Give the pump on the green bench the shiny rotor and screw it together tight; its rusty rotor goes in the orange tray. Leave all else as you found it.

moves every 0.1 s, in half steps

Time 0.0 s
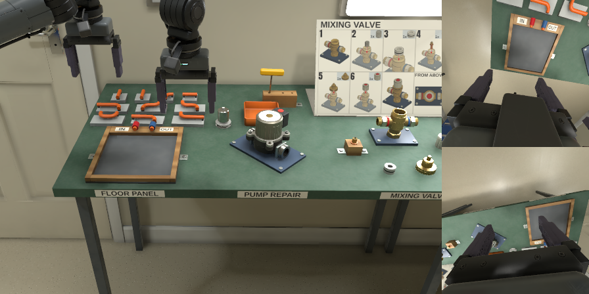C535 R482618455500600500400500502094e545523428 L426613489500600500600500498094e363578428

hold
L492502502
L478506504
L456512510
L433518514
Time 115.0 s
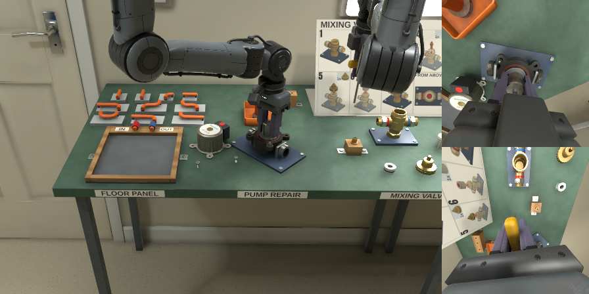C535 R595630520500600500516500401021e575581432 L533662500500600500570500428033e460583451

L500510500
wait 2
L500504500500500500540
L500504500500500500540
L500504500500500500540
L500504500500500500540
L500504500500500500540
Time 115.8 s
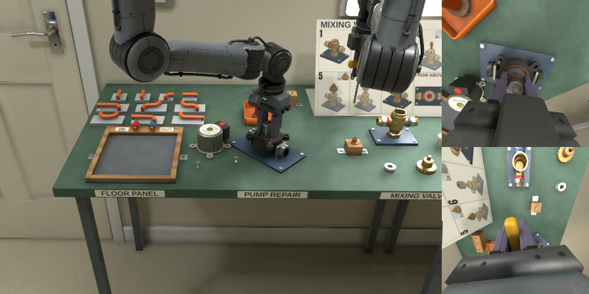C535 R595630520500600500516500401021e575581432 L533663500500600500570500428040e460583452

L500502500500500500540
L500500500500500500540
hold
hold
hold
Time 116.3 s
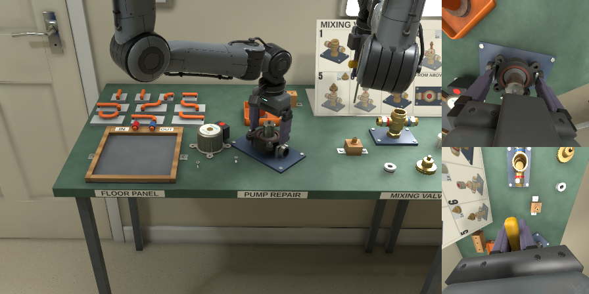C535 R595630520500600500516500401021e575581432 L533663500500600500570500428094e460583452

L500490500
L500474500
L500460500
L498448499
L493448501
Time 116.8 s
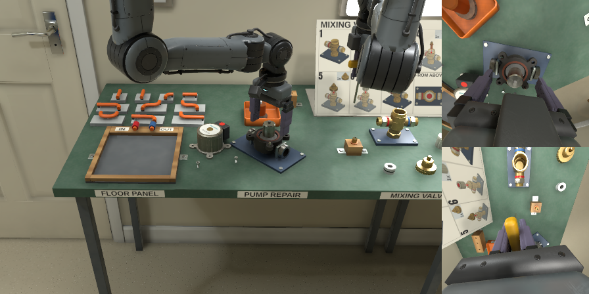C535 R595630520500600500516500401021e575581432 L533655500501600500570500428094e459583450

L480458503
L464474503
L451492505
L436504509
L417508510
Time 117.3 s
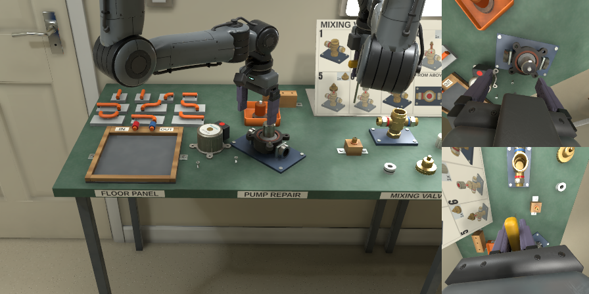C535 R595630520500600500516500401021e575581432 L522649501500600500570500428094e453583443

L407510508
L406512510
L415518510
L427526508
L444528506
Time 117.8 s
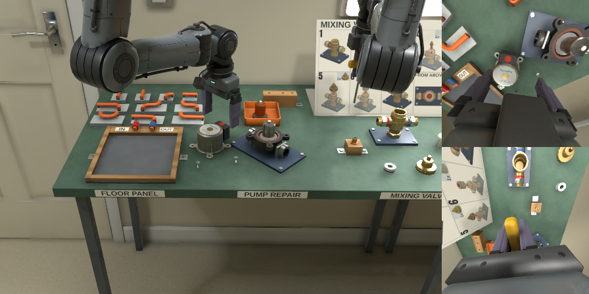C535 R595630520500600500516500401021e575581432 L498654504501600500570499428094e448580432

L463524505
L480516503
L491506500
L498500499
hold
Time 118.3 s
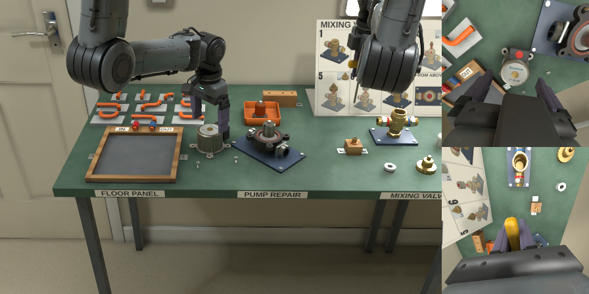C535 R595630520500600500516500401021e575581432 L493657504500600500570500428094e447579430

hold
L502514501
L501530503
L499540502
L499542502
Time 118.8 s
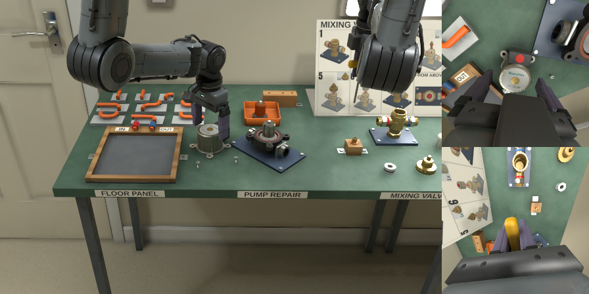C535 R595630520500600500516500401021e575581432 L493664505500600500570500428094e446580433

L500544500
L500540500
L500532500
L501524498
L500514500
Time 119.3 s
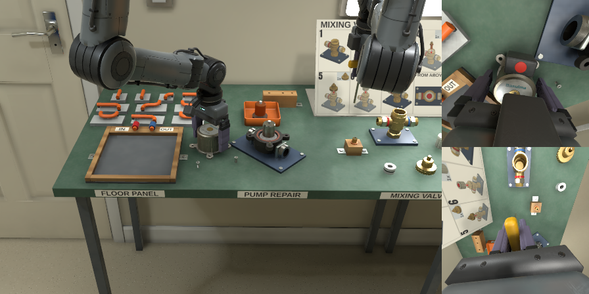C535 R595630520500600500516500401021e575581432 L493673504500600500570500428094e446581437

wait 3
L500500500500500500460
L500500500500500500460
L500500500500500500460
hold
L500500500500500500460
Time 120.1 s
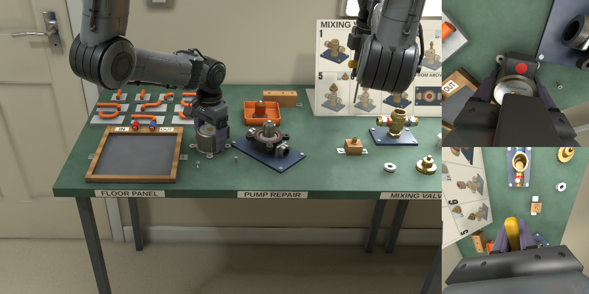C535 R595630520500600500516500401021e575581432 L493673505500600500570500428073e446581437

L500500500500500500490
L500490500500500500490
L500474500500500500490
L501450503
L501432503
